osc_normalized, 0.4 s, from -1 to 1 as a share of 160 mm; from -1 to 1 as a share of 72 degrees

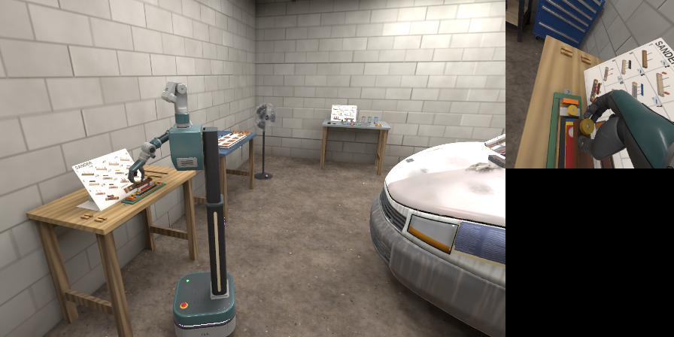R 394 -229 109, -1 1 -100, 81 59 -1, 30, tips 15 24 124, 23 69 125, 6 70 125, -10 40 66, -21 39 59. Base. Camera -141 1486 768, -12 -94 -33, -99 12 0

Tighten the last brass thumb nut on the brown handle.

[0.012, -0.001, 0.005, 0.001, -0.007, 0.307, 0.37, 0.000, 0.000, 0.000, 0.000, 0.000, 0.000, 0.000, 0.000, 0.000, 0.000, 0.000, 0.000, 0.000, 0.000, 0.000, 0.000, 0.000, 0.000]
